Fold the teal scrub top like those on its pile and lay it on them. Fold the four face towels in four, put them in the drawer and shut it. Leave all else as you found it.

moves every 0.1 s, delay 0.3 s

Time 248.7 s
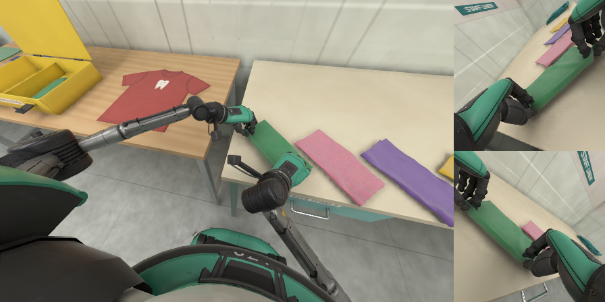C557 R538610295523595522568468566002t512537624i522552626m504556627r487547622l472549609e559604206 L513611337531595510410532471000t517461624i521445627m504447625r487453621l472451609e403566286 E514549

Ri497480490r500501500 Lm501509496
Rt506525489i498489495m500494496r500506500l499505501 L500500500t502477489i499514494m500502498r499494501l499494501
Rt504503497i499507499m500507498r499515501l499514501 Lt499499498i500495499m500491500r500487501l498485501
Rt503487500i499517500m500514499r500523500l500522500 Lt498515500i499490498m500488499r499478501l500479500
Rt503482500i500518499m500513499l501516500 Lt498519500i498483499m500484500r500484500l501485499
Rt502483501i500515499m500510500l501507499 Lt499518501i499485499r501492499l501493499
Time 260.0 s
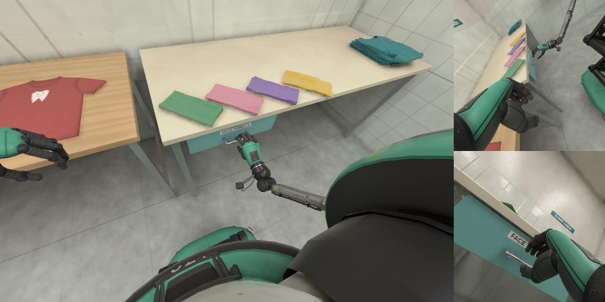C557 R519639349467550580481413546029t515525624i521569625m504569625r487569622l472571609e593589256 L398584284508599506421510439035t515478624i521428625m504428625r488428622l472425609e375538186 E477549

R495507512500499500500t499494502i500502501m500500501
R496506510
R497505508
R499503505t500498500i500501500
hold
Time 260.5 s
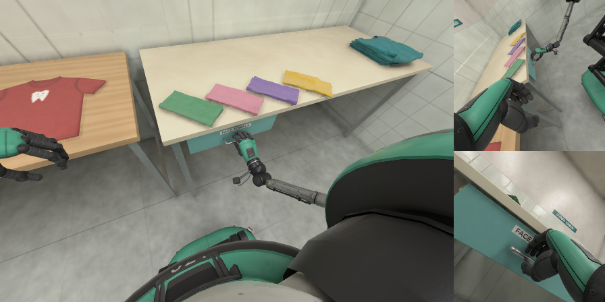C557 R516643356466550580480413546025t515528624i521567626m504568625r487569622l472571609e588591261 L398584284508599506421510439035t515478624i521428625m504428625r488428622l472425609e375538186 E477549

R500500500
hold
Rt500503500i500496500m500496500r500497500l500497500
Rt500505500i500494500m500494500r500495500l500495500
Rt500505500i500494500m500494500r500495500l500495500
Rt500505500i500494500m500494500r500495500l500495500
Rt500504500i500494500m500494500r500495500l500495500
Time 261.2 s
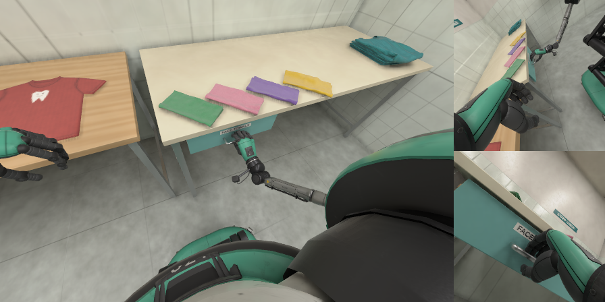C557 R516644357466550580480413546024t515527624i521566626m504566626r487567622l472569609e586592262 L398584284508599506421510439035t515478624i521428625m504428625r488428622l472425609e375538186 E477549

Rt500504500i500494500m500494500r500495500l500495500
Rt500504500i500494500m500494500r500494500l500495500
Rt500505500i500493500m500494500r500494500l500495500
Rt500505500m500495499r500494500l500495500
Rt500505500r500495500l501495500
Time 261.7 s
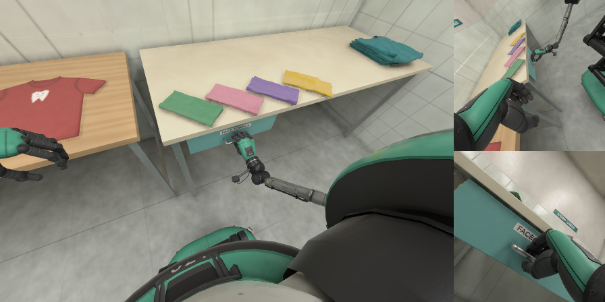C557 R516644357466550580480413546007t515534624i521556626m504556626r487559622l472561609e586592262 L398584284508599506421510439035t515478624i521428625m504428625r488428622l472425609e375538186 E477549

Rt500505500l501498500
Rt501507497i499492497m500498499r500494500
Rt502520491i498486494m501495497l501498499
Rt504531484i498480491m501492496
Rt505532483i499480491m501493496l500497499
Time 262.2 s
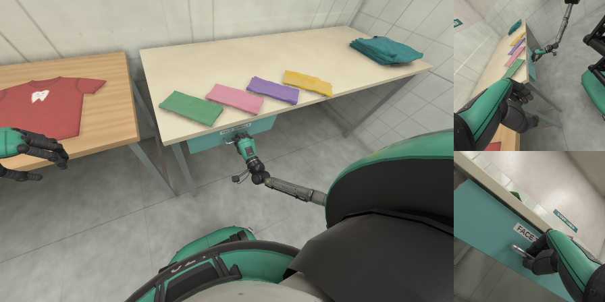C557 R516644357466550580480413546000t515539625i521552626m504550625r487551622l472556610e586592262 L398584284508599506421510439035t515478624i521428625m504428625r488428622l472425609e375538186 E477549

R501499498
R503499494
R505499489t504530484i498479490
R507499485
R508499482
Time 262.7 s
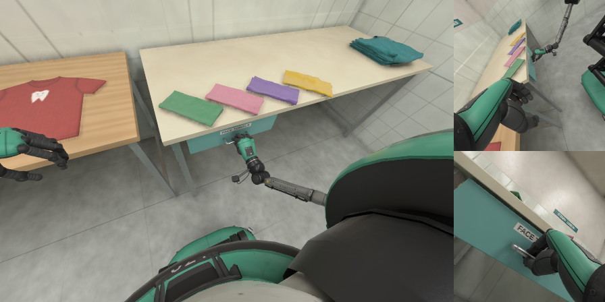C557 R516644356467550580480413546000t515542623i520551626m505547623r487547622l472555609e587592261 L398584284508599506421510439035t515478624i521428625m504428625r488428622l472425609e375538185 E477549

R508499481
R508499480
R509499479
R509499478
R509499478
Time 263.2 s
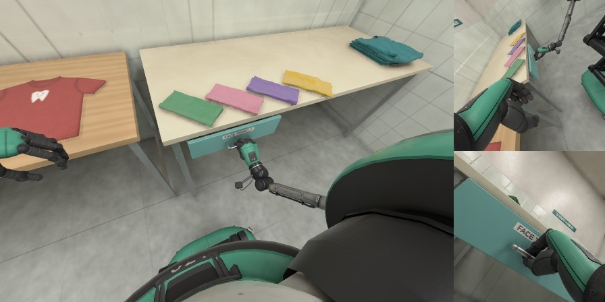C557 R520644349467550580480413546000t515542623i522550626m505547623r487547622l472555609e592589257 L398584284508599506421510439035t515478624i521428625m504428625r488428622l472425609e375538185 E477549

R509499478
R509499479e508495487
R509499479e508495487
R508499481500501501500e507494491
R507499482
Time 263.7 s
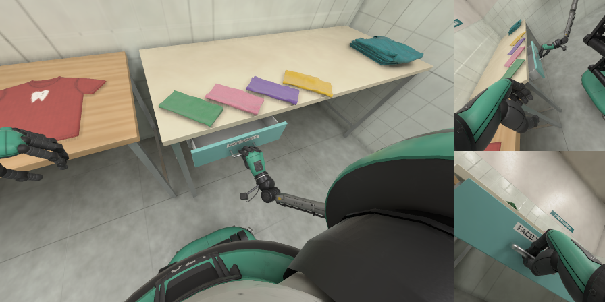C557 R525644336466550580480413546000t515542623i522550625m505547623r487547622l472555609e597586251 L398584284508599506421510439035t515478624i521428625m504428625r488428622l472425609e375538185 E477549

R507499484
R506499487i497481491l501496499
R503499492
hold
hold
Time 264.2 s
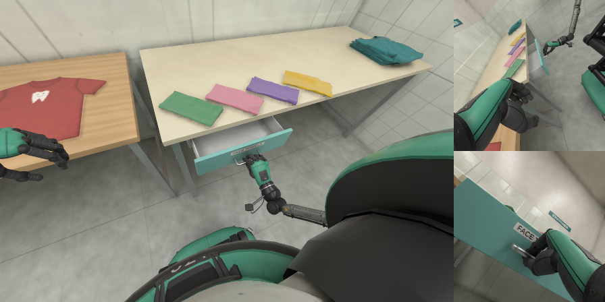C557 R528644328467550580481413546000t515542623i522550625m505547623r487547622l472556609e600583247 L398585284508599506421510439035t515478624i521428625m504428625r488428622l472425609e375538186 E477549

R500499499500500500500
R501499498
R503499494
R505499489
R506499485
R507499483t504530485
